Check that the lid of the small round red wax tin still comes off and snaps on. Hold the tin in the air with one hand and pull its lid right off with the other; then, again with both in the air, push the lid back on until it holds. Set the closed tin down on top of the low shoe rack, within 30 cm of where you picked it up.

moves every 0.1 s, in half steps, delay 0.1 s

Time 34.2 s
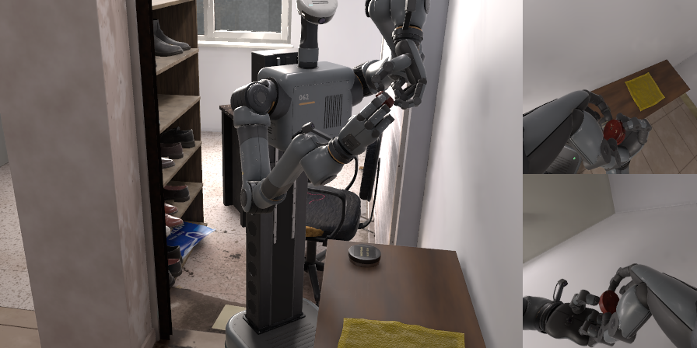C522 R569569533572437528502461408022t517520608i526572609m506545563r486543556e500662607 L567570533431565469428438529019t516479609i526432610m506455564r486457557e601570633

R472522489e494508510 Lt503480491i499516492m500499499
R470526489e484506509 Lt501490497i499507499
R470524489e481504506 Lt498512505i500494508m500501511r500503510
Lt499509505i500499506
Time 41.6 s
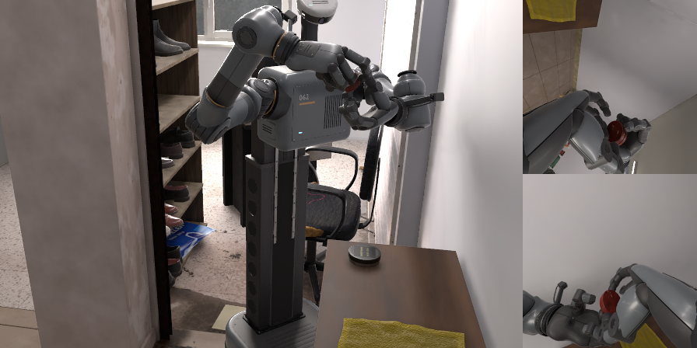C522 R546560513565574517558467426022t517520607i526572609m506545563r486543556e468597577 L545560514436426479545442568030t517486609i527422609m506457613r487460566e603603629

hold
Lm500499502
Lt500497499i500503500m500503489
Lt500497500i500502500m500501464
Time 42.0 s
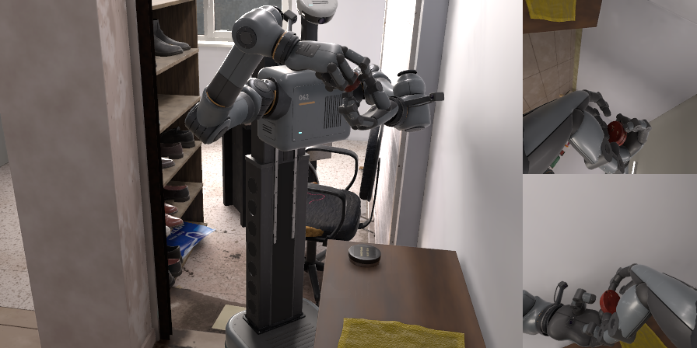C522 R546559513565574517558467426022t517520607i526572609m506545563r486543556e468597577 L545560514436426479545442568030t517486608i527422609m506457613r487460566e602603629

Lt500492499i499507498m500499463r500500498
Lt501487497i499512496m500496475r500500497
Lt500500499i500499500m500498495r500500501
L497496501t500504500i500496501m500499499r500500502
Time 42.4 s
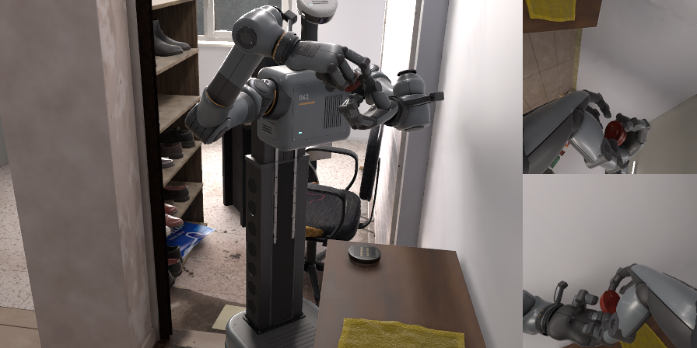C522 R546560513565574517558467426022t517520607i526572609m506545563r486543556e468597577 L545560514436426480545442568019t517479607i526429607m506457576r487460565e602603629

L496492500
L496492500
L496492500
hold
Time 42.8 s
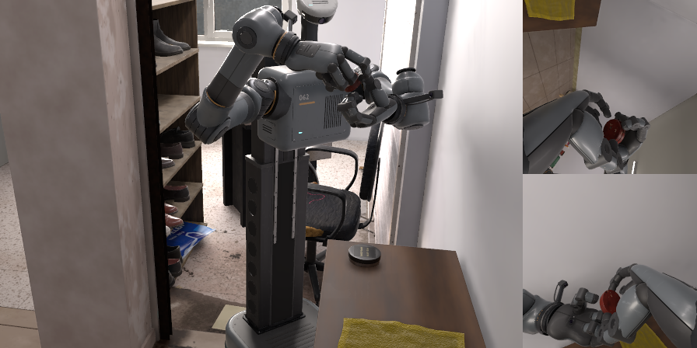C522 R546560513565574517558467426022t517520607i526572609m506545563r486543556e468597577 L544558514436426480545442568025t517482607i527425608m506456575r487460567e602602628

hold
L502500501
hold
Lt500497500i500502500
Lt500495500i500504500
Li500504500
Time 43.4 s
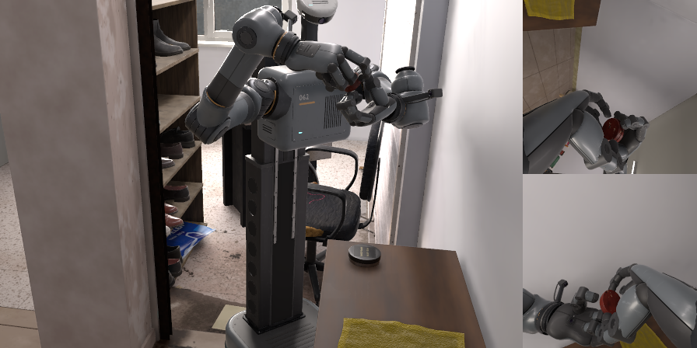C522 R546560513565574517558467426022t517520607i526572609m506545563r486543556e468597577 L544558514436426479545442568025t517482607i527425608m506456575r487460567e602601628

Li500504500
Lt500501500i500504500
Lt500499499i500503499m500500499r500500499
Lm500500498r500500498
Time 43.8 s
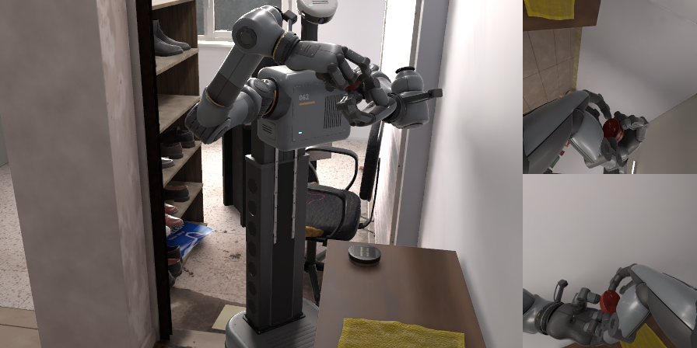C522 R546559513565574517558467426022t517520607i526572609m506545563r486543556e468597577 L544558514436426479545442568020t517479608i526429609m506456575r487460567e602601628

Lt501496499i500504499m500500497
Lr500500498
Lt500496500m500500498
Lt500495499i499506498r500500498
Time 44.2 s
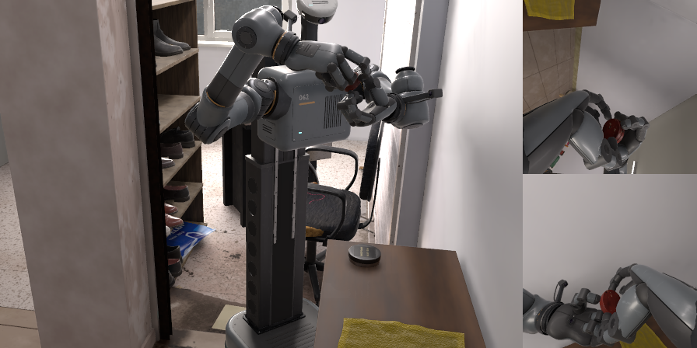C522 R546559513565574517558467426022t517520607i526572609m506545563r486543556e468597577 L544558514436426479545442568019t517478607i526430609m506456572r487460564e602601628

Lt500494499i499507498m500500498
hold
Lt501493498i499508497r500499499
hold
Lt501491498i499509497m500500499
hold
Lt501490497i499511496m500500499r500500499
hold
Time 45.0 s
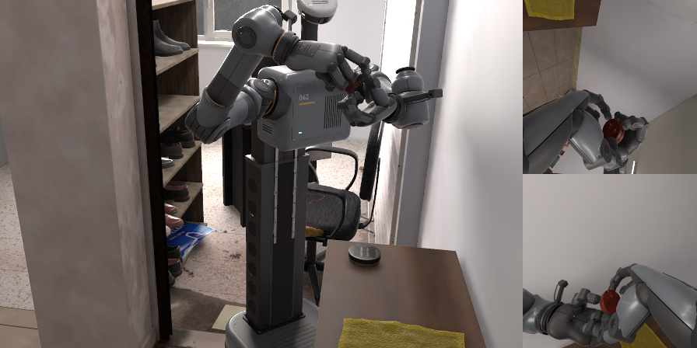C522 R546559513565574517558467426022t517520607i526572609m506545563r486543556e468597577 L544558514436426479545442568019t517478608i526430609m506456569r487459562e602601628

Lt502488496i499512495m500500499
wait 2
Rt502510498i499490496 Lt502486495i499514494m500500499r500500499
Rt500501500i500499500
Rt500499500i500501500
Rt500498500i500501500 Lt502484495i499515493m500500499r500500499
Rt500497500i500501500
Ri500501500 Lt503483494i499516492r500499499
Rt501498500i500502500
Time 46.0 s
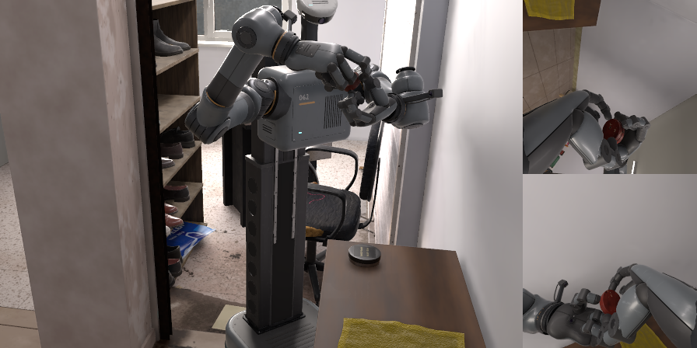C522 R546559513565574517558467426026t516517608i526574609m506545563r486543556e467597577 L544558514436426480545442568018t516478608i526430609m506456567r487459560e602601628

Ri500501500 Lt503482494i498517492m500499499r500499499
R504502501
R507508503 Lt504481493i499518491r500500499
R507508503
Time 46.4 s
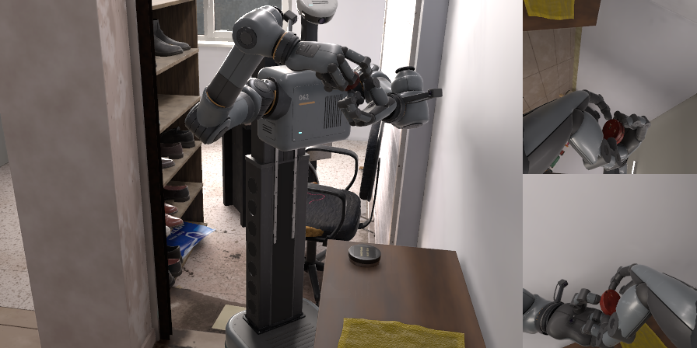C522 R546560513565574517558467426028t517516608i527576609m506545563r486543556e468597577 L544558514436426480545442568019t516478608i526430609m506455566r487458559e602601628

Rt500501500i500501500m500500502r500499502 Lt504479492i498519491m500500499
R503502503
Rm500500503r500499502 Lt504478491i498520490m500500498r500500499
Rm500499503
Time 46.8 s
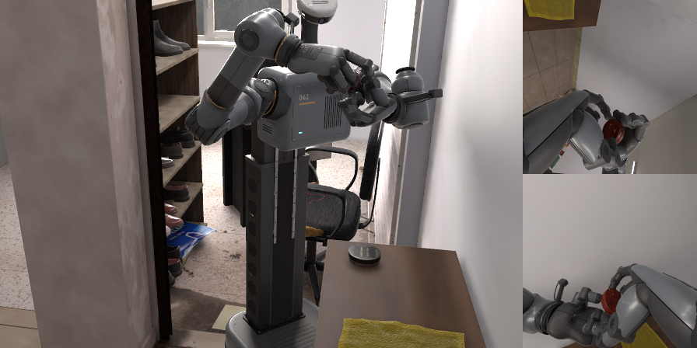C522 R547561514565574517558467426028t517516608i527576609m506545564r487542558e467598577 L544558514436426479545442568019t516478608i526431609m506455566r487458558e602602628

Rt500505500i500495500m500499510r500498509 Lt505477491i498521489
R502500501
Rr500499507 Lt505476490i498522488r500499499
R502502501502500501500t500501500i500501500
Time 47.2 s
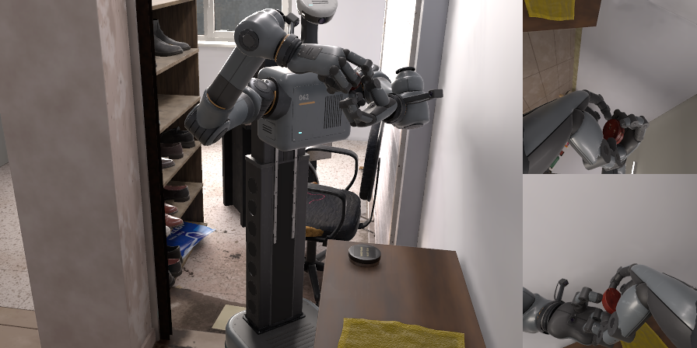C522 R547561514565574517558467426023t517519608i526573609m506543572r487540565e467598577 L544558514436426479545442568019t516478608i526431609m506455564r487458557e602602628

Rt500500499i500498499m500501502r500500499
Rt500502499i499495498m500501499r500500497
Rt500504499i499493498m500500497
Rm500500497r500500497
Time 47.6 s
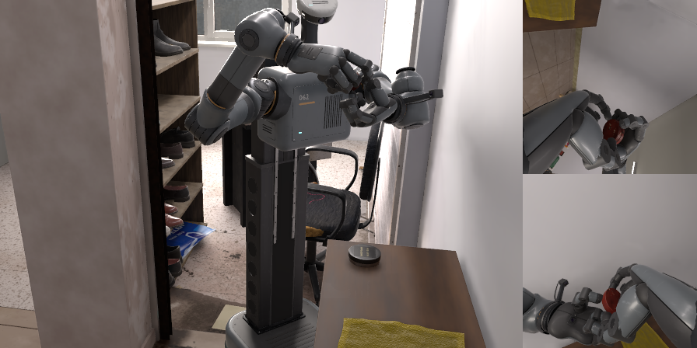C522 R547561514564575517558467425022t517520607i526572609m506544572r487540565e467598577 L544558514436426479545442568019t515478608i526431609m506455564r486457557e602602628

Rt501506499i500494498m500500497r500500497 L497496501500500500500
Ri500494498m500500497r500500497
Rt501507499m500500497r500500497
Rm500500497r500500497 L499498502
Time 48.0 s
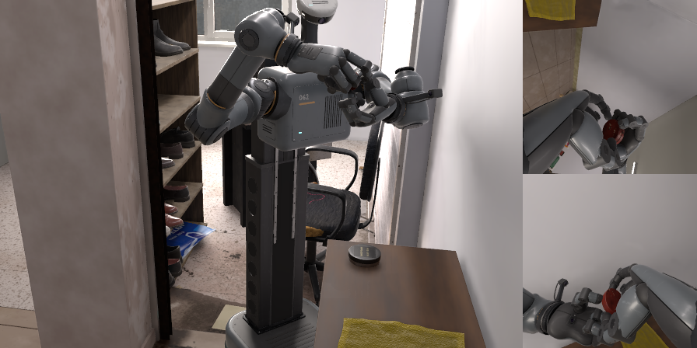C522 R547561514564575517558467425021t517520608i526570608m506545568r487540561e467598577 L544558514436426479545442568019t515478608i526431609m506455564r486457557e602602628

Rm500500497
Rm500500497r500501497
hold
hold
R498498499 Lt506476490i498522489m500500499
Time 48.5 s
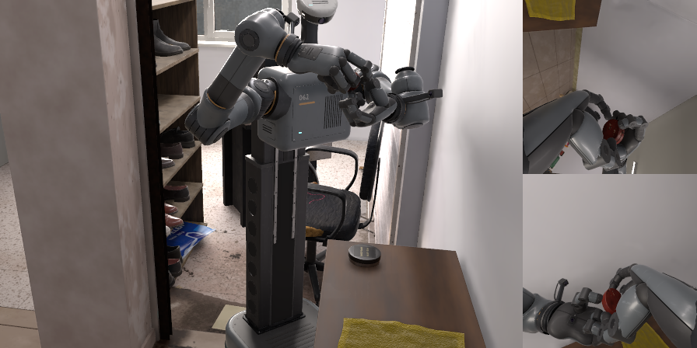C522 R547561514564575517558467425021t517520608i526570608m506545565r487541557e467598577 L544558514436426479545442568019t515478608i526431609m506455564r486457557e602602628

R496496499i500495499m500500498r500501499
R496496499
R496496500
R496494500
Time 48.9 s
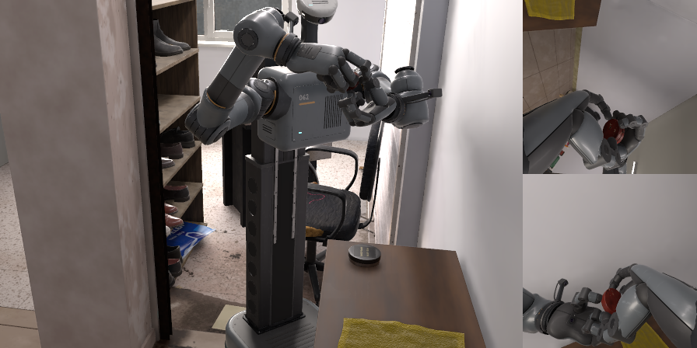C522 R547560514564575517558467425021t518520608i526570609m506546564r487542557e467597577 L544558514436426479545442568018t516478608i526430610m506455563r486457557e602602628

L502500501
R498496499
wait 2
R496494500 Li498523487
R495492502
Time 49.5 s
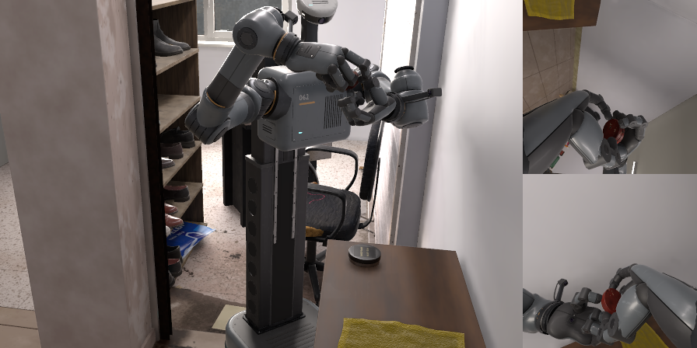C522 R546560514564575517558468425021t518521608i526570609m506545563r486542556e467597577 L544558514436426479545442568018t516477609i526430610m506455563r486457557e602601628

R493492502
R494492500
hold
hold
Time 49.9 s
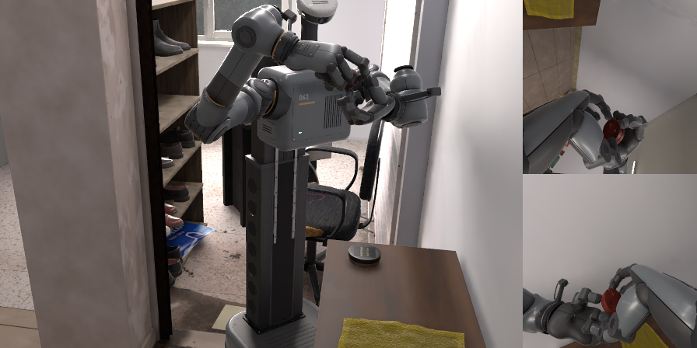C522 R546560514564575518558468425021t518521608i526571609m506545563r486542556e467597577 L543557514436426479545442568018t516478609i526430610m506455563r486457557e601601628

hold
Rt500512496i499489496m500499501r500500501
Rt501520492i499482491m500499502
Rt502523491i499480489m500499501
Rt502524490i498478488
Rt503524491i498479489r500501499 Lt506476489
Rm500501499
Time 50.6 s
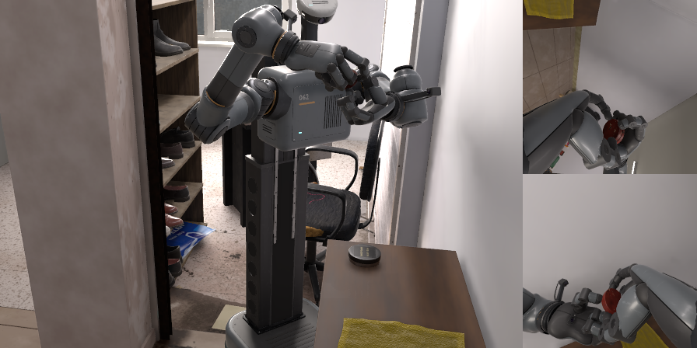C522 R546560514564575518558468425019t516522608i526569609m506544565r487542557e467597577 L543557514436426479545442568018t516477609i526430610m506455563r486457557e601601628

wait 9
R494492500
R494490500
R494488500
R494490500
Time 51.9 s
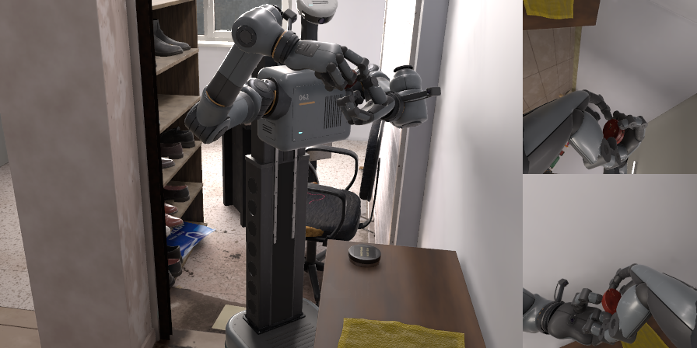C522 R546559514564575518558468425019t516522608i526569609m506545564r486543556e467597577 L543557514436426480545442568018t516477609i526430610m506455563r486457557e601601628

Rt504524490
Lt507476488
hold
R492490499
R492488499
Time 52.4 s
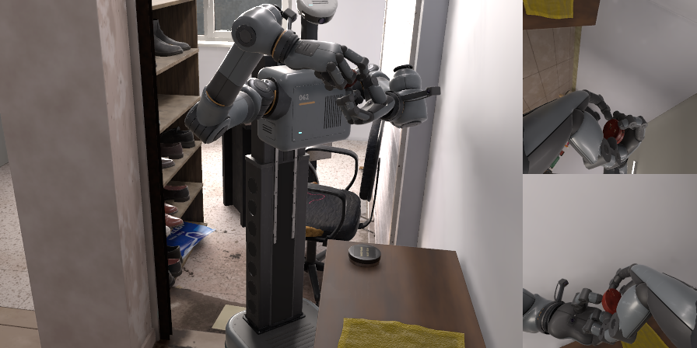C522 R546559514564575518558468425019t516522608i526569609m506545564r486543556e467597577 L543557514436426480545442568018t516477609i526430610m506455563r486457557e601601628

hold
hold
hold
R492488499
R489488500
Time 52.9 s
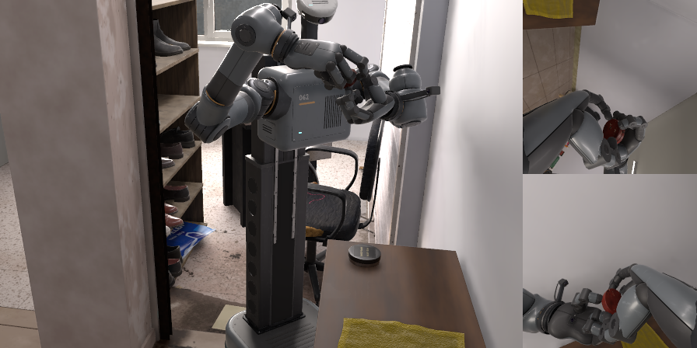C522 R545559514564575518558468425019t516522608i526569609m506545564r486543556e467596577 L543557514436426480545442568018t516477609i526430610m506455563r486457557e601601628

R491488501
hold
hold
R492488499
R490486498
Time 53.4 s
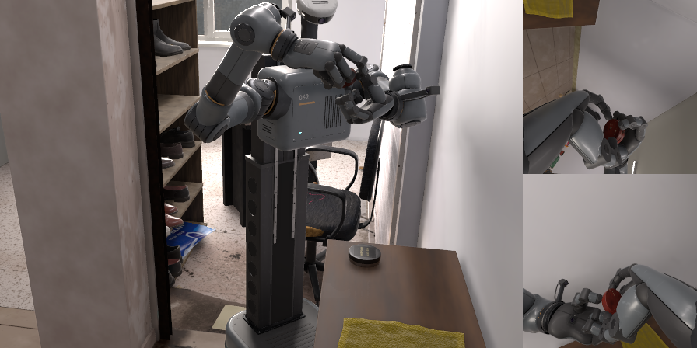C522 R545559514564575518558468425019t516522608i526569609m506545564r486543556e467596577 L543557514436426480545442568018t517477609i526430610m506455563r486457557e601601628

hold
Lt501482492i499514493
Rt507523491 Lt499491499i499508499
Lt496512506i500495507m500501512r500503510
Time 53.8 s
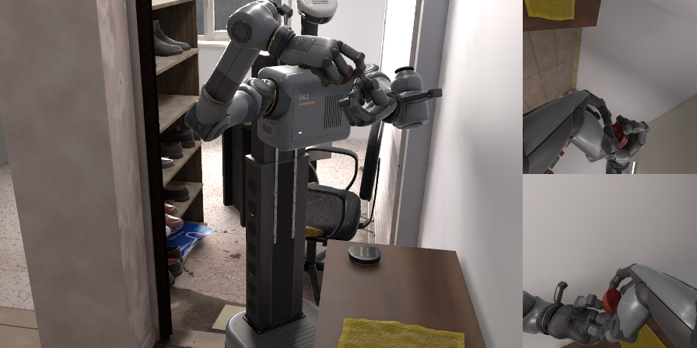C522 R544557514564575517558467425018t514523607i526569609m506546564r486543556e467595577 L544558514436426479545442568000t521460602i525447602m506455563r486457557e602602628

Lt497509505i500499506
Lt498505503i500500504
Lt499500501
Lt500496500i500504500
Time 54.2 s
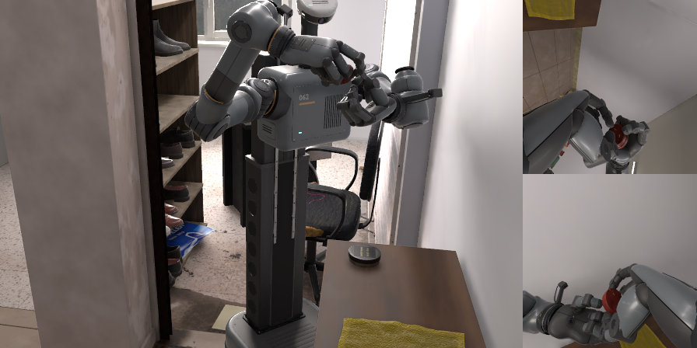C522 R544557514564574517558467425019t516523608i526569609m506545564r486543556e467595577 L544558514436426479545442568000t517467607i525446609m506456575r487460566e602602628

Lt500503500i501491500
Lt500509501i502485500
Lt500515500i502480500
Lt500514501i502484500
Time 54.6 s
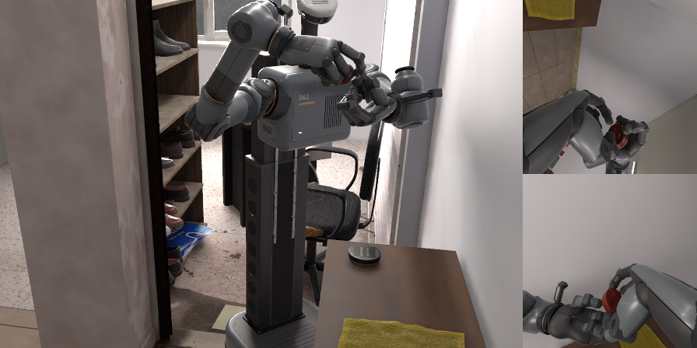C522 R544557514564574517558467425019t516523608i526569609m506545564r486543556e467595577 L544558514436426479545442568007t517471608i525437609m506456575r487460566e602602628

Lt500510501
Lt500505500
hold
hold
hold
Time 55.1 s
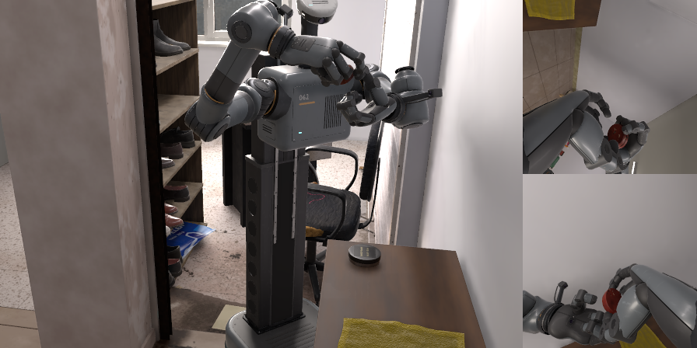C522 R544557514564574517558467425019t516523608i526569609m506545564r486543556e467595577 L544558514436426479545442568026t517483608i527425609m506456575r487460566e602602628

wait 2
R502500501
R504504500
R508508501 L502500501501500498500
R513510501 L502500501503498497500
R515512501 L499498502503498497500
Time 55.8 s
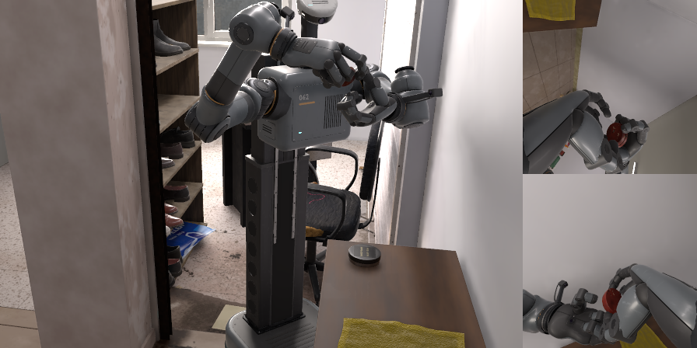C522 R545558514564575517558467425019t516523608i526569609m506545564r486543556e467596577 L544558514435427479544441568026t517483608i527425609m506456575r487460566e602601628

R515512501 L499500502503498497500
R511510500
R506506500
hold
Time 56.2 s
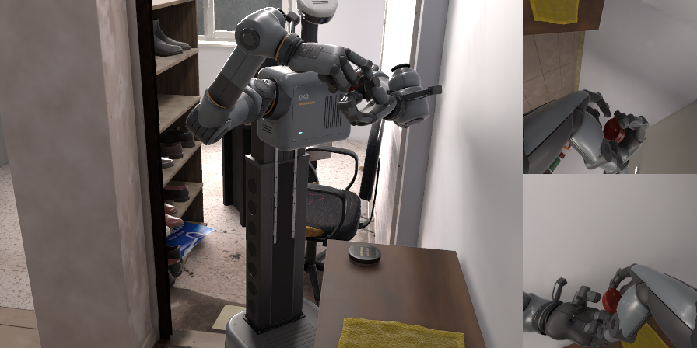C522 R548561514564575517558467425019t516523608i526569609m506545564r486543556e468597577 L544558514434428476542439567026t517483608i527425609m506456575r487460566e604601629

hold
Rt506524490 L502498501
hold
Lt500495500i500505500
hold
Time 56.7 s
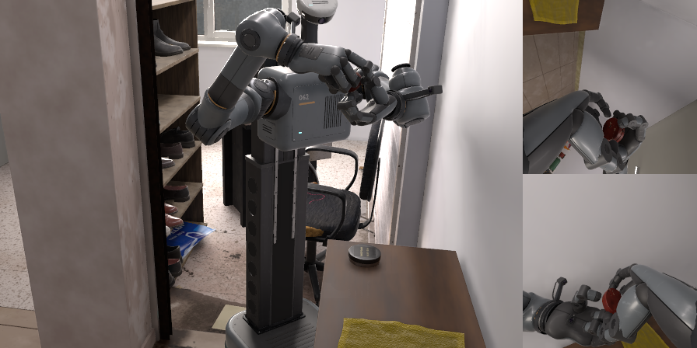C522 R548561514564574517558467425019t516523608i526569609m506545564r486543556e468598577 L544558514434428476542439567026t517483608i527425609m506456575r487460566e604601629

hold
Lt500497500i500505500
L499500502t500499499i500503499m500500499
Li500503499m500500498r500500499
Lt501497499i500504499r500500498
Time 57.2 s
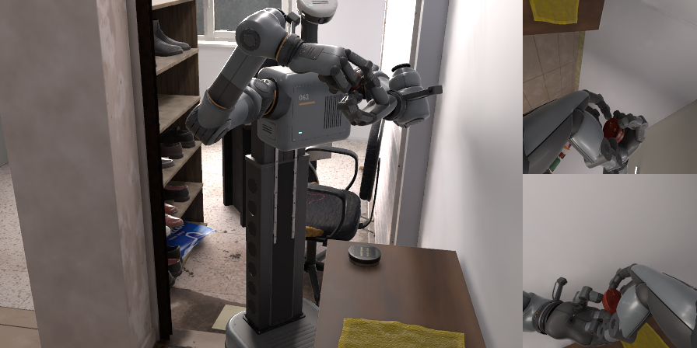C522 R548561514564574517558467425019t516523607i526570609m506545564r486543556e468598577 L544558514434428476542439567019t517479608i526430609m506456575r487460566e604601629

Li500504499m500500498
Lm500500498
Lt500496499i500505499r500500499
hold
hold
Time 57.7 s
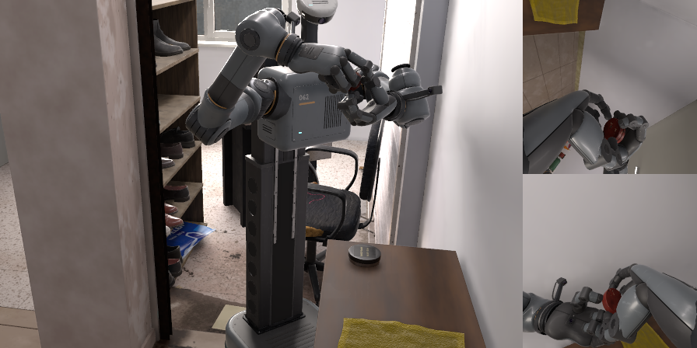C522 R548561514564574517558467425019t516523607i526570609m506545564r486543556e468598577 L544558514434428476542439567019t517479608i526430609m506456572r487460564e604601629

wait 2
Rt506523491 Lt501495499i500506498m500500499r500499499
Lt501494498i500508497
hold
Lt501492498i500509497m500500499r500500499
hold
Lt501491498i499510496m500500499r500500499
hold
Lt501490497i499511495m500500499r500500499
hold
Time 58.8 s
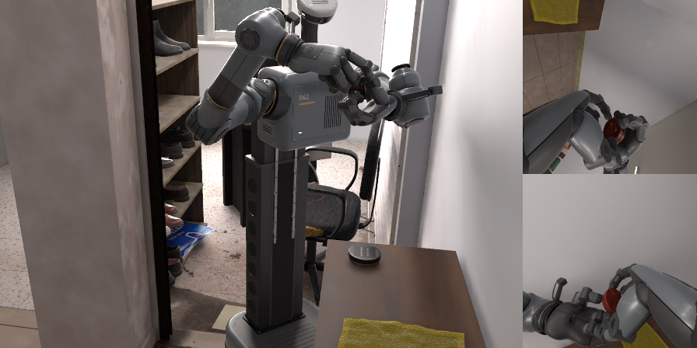C522 R548561514564574517558467425019t517523607i526570609m506545564r486543556e468598577 L544558514434428476542439567019t517478608i526430609m506456570r487459562e604601629

Lt501488497i499512495m500500499r500500499
hold
Lt501487496i499513494m500500499r500500499
hold
Rt506520493i498481491 Lt502486495i499514493m500500499r500499499
Rt506516495i499485493
R500500500t506512496i499488495 Lt502484495i499515493m500500499
R500498500t505511497i499489496
